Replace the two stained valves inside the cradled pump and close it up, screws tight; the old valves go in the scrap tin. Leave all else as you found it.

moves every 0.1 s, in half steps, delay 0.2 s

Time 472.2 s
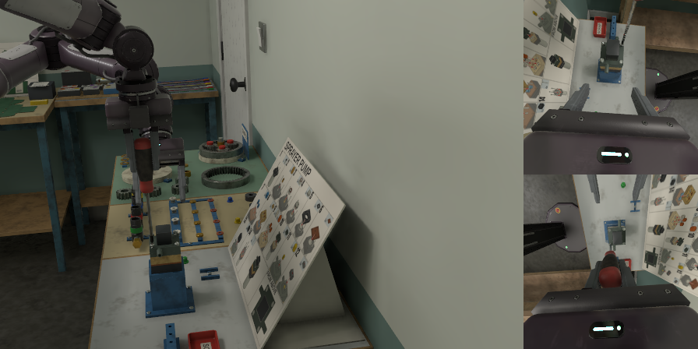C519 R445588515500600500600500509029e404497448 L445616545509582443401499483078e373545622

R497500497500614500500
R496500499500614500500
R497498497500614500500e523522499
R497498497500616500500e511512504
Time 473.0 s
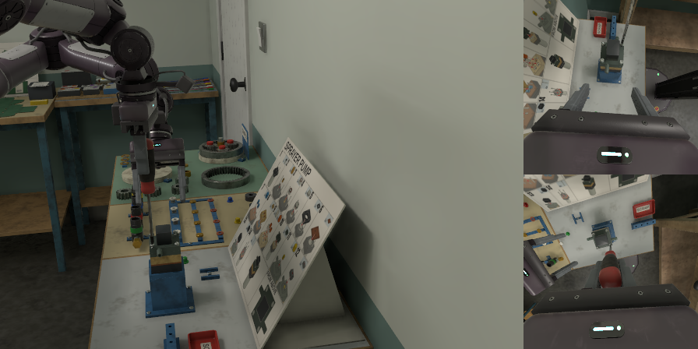C519 R445588514500600499491499400029e413505446 L445616545509582443401499483078e373545622

R499500497500614500500e503504503
R499498497502614501500e501502504
R497498497500616500500e499500504
R497498497500616500500e501502504
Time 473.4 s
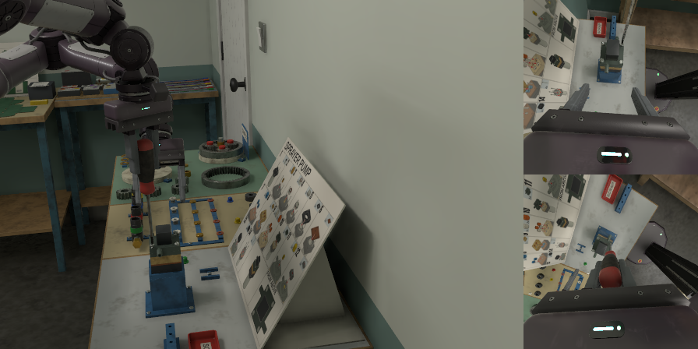C519 R445588514500600499418500442029e414505446 L445616545509582443401499483078e373545622

R496498499500614500500e503502503
R496498499502614501500e501500503
R499498497500616500500e506508500
R499500496500608500500
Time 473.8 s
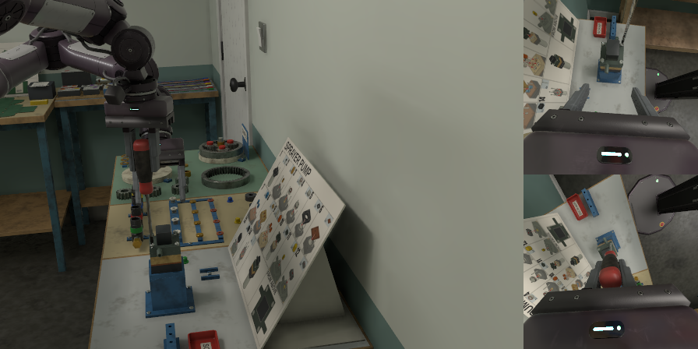C519 R445588514500600499401500515029e413505446 L445616545509582443401499483078e373545622

R499508497500566500500
R497512497500514500500
R496508499500456500500
R497506497500408500500
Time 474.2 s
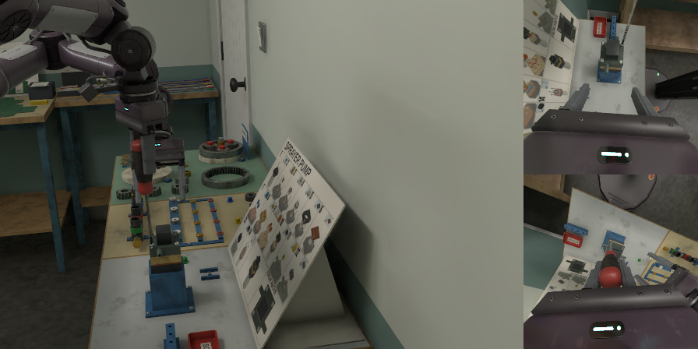C519 R445589514499600500444500583029e416508445 L445616545509582443401499483078e373545622

R497506497500386500500
R497506497500382500500e477480512
R497506497500384500500
R497506497500384500500
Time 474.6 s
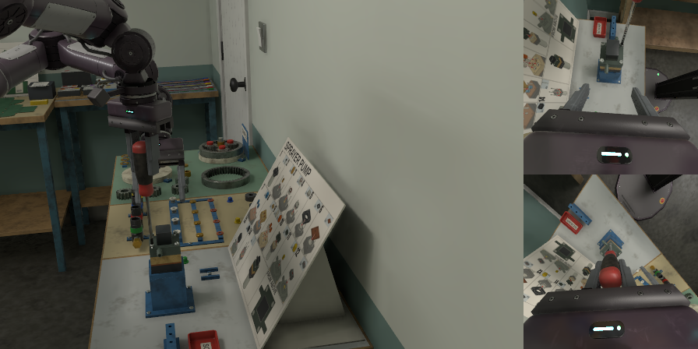C519 R445589515500600500409500541029e414506445 L445616545509582443401499483078e373545622

R499506497500382500500e474478517
R499506497500382500500
R497506497501382498500
R497506497501382498500
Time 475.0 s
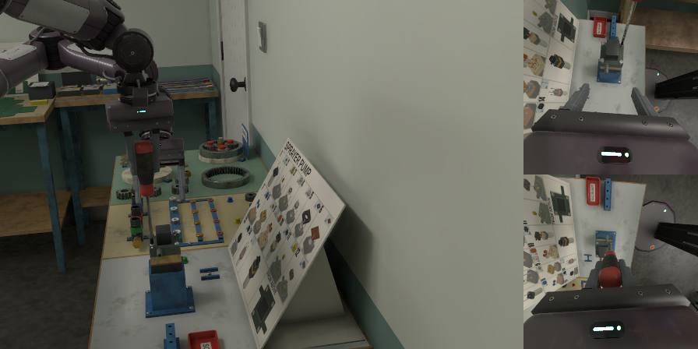C519 R445589515499600500410499457029e408501447 L445616545509582443401499483078e373545622

R499506497500382500500
R499506497500382500500
R499506497501382498500e491496508
R499506497501382498500e504502499
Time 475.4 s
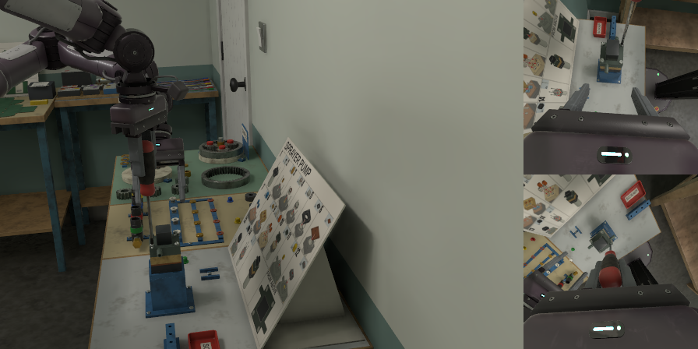C519 R445589515500600500474500403029e402497450 L445616545509582443401499483078e373545622

R499506496501382498500e509504499
R499506496501382498500e507504498
R499506497501382498500e506504500
R499506497500384500500e504504501
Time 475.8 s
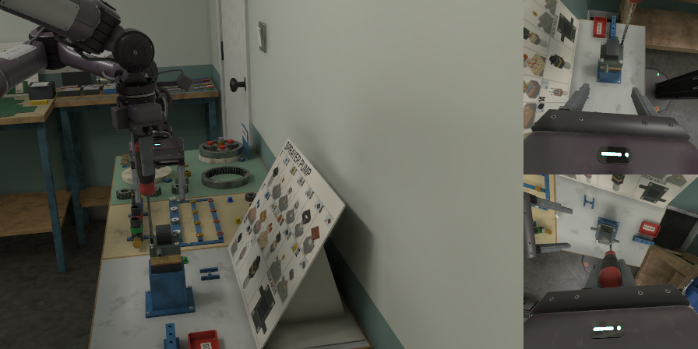C519 R445589515500600499549499413029e400496450 L445616545509582443401499483078e373544622

R501506498500384500500e504504501
R499506497502382501500e507504498
R499506497503382499500e508504496
R499504497503390499500e504502499
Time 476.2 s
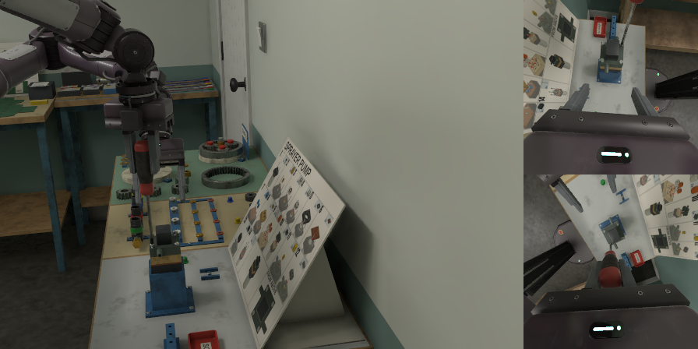C519 R445589515500600500600500492029e400496450 L445616545509582443401499483078e373545622

R499498497502430501500
R499492497500482500500
R496490499501542498500
R496494499501590498500
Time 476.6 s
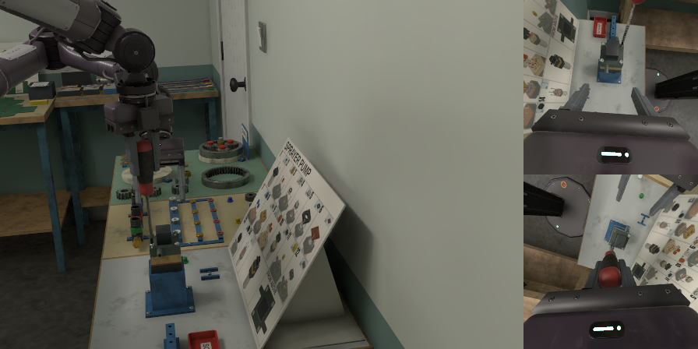C519 R445589514500600500580500560029e400495450 L445616545509582443401499483078e373545622

R497498495500610500500
R499498496500614500500
R499498497500614500500
R499498497501614498500
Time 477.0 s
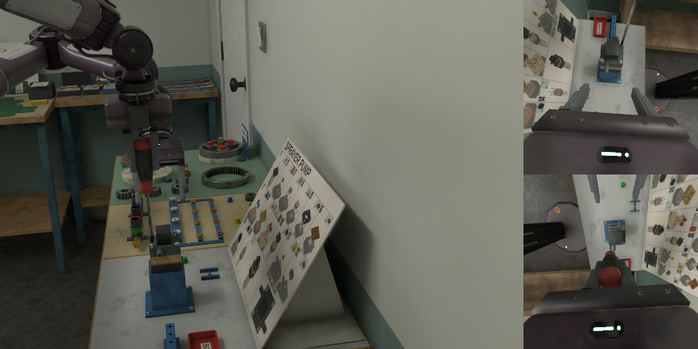C519 R445588515501600500598499520029e404498448 L445616545509582443401499483078e373545622

R497498497501616498500
R497498497500614500500e519518500
R497500497500614500500
R496500499500614500500e516516503
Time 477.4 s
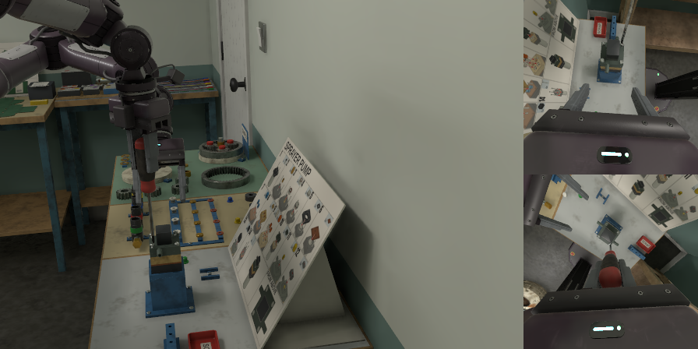C519 R445588514501600500571499429029e411503446 L445616545509582443401499483078e373545622

R498498499500614500500e510508503
R497498497500616500500e501502504
R497500497501616498500e499500504
R497498497501614498500e499500504
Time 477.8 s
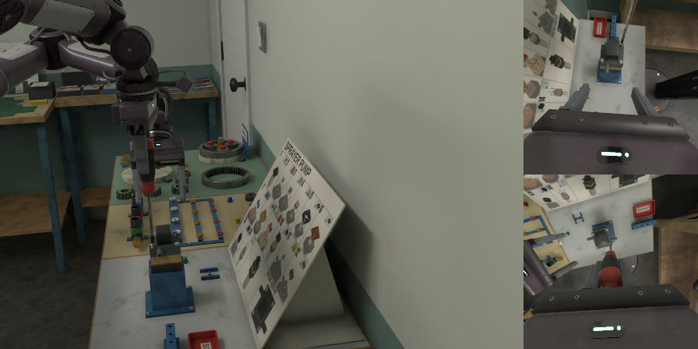C519 R445588515500600499492499400029e414505446 L445616545509582443401499483078e373544622

R497496497502614501500e503504503
R499498497502616501500e503504505
R499500497500616500500e500500506
R496500499500614500500e503500505
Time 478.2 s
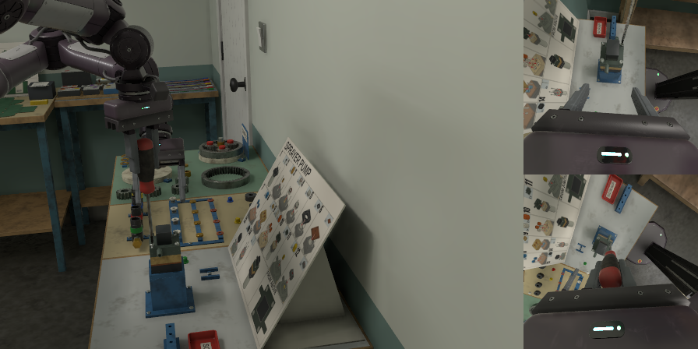C519 R445588514500600499419500442029e413505445 L445616545509582443401499483078e373545622

R496498499500614500500e503502503
R497498497500616500500e499502502
R499498497500616500500e506508500
R499498497502608501500e504504501
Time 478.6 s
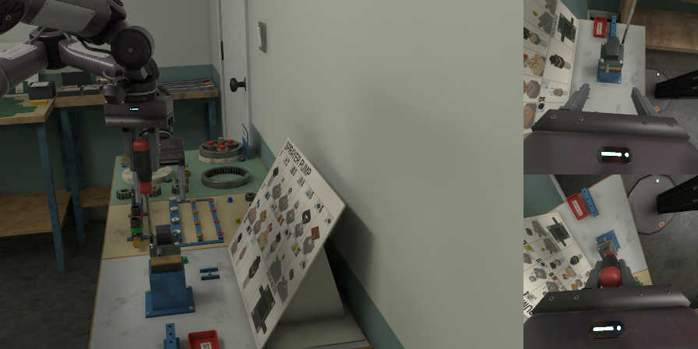C519 R445588515500600500403500525029e414505445 L445616545509582443401499483078e373544622

R499498497502566501500
R497498497500522500500
hold
R497500497500500500500
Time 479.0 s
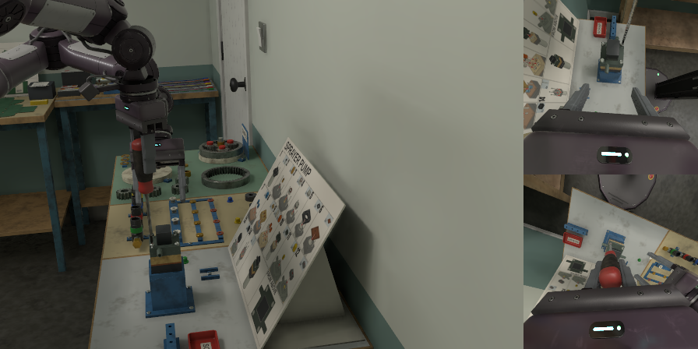C519 R445588515499600500444499583029e414506445 L445616545509582443401499483078e373545622

hold
hold
R499506497
R497512497501492498500
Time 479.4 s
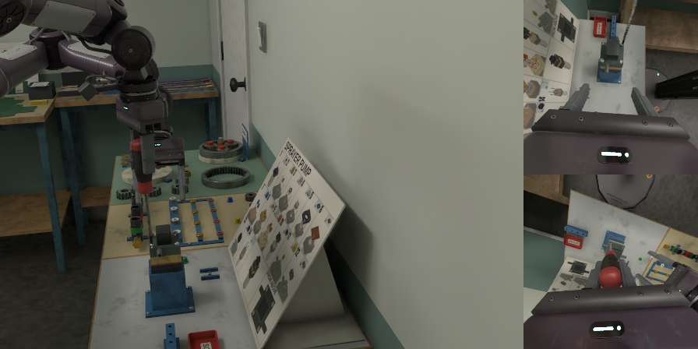C519 R445588515499600500445499584029e414506445 L445616545509582443401499483078e373545622

R497508497500452500500e491492510
R497506497500406500500e479482514
R496506499500384500500
R497506497498380499500
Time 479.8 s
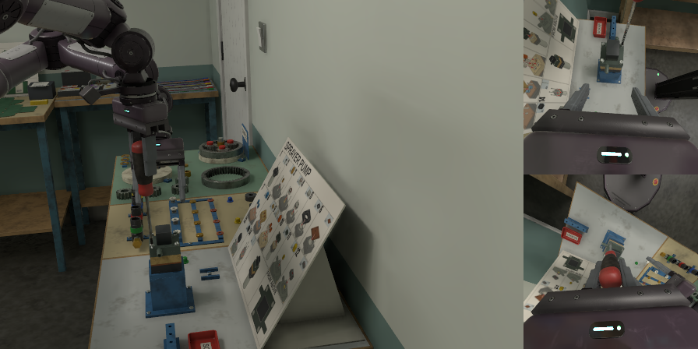C519 R445589514500600500426499568029e413505445 L445616545509582443401499483078e373545622

R499506497500380500500e473478519
R499506497500380500500
R497506497500380500500
R497506497500382500500
